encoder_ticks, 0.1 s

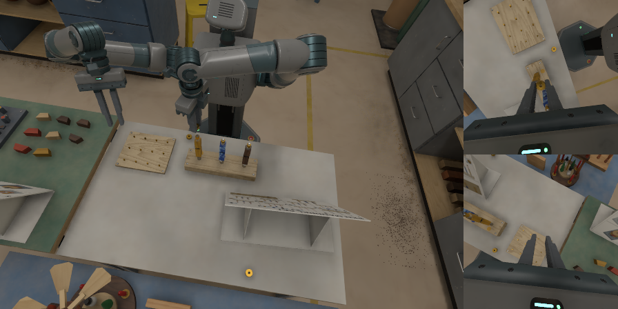R joints 124 57 -78 109 -72 102 38, 533 -303 1089, 37 13 -92, 34 -94 0, 25. L joints 139 8 -105 91 -41 86 149, 475 -47 1058, -1 1 -100, -97 26 1, 24. Torso joints 484. Base. Camera 998 110 1756, -52 -2 -85, -15 99 7
3456,2692,1156,3293,1231,3203,2482,25,3634,2143,849,3078,1580,3030,3738,24,484,0,0,2048

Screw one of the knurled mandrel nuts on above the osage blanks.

3456,2692,1156,3294,1232,3203,2483,25,3623,2132,842,3049,1571,3033,3729,0,484,0,0,2048
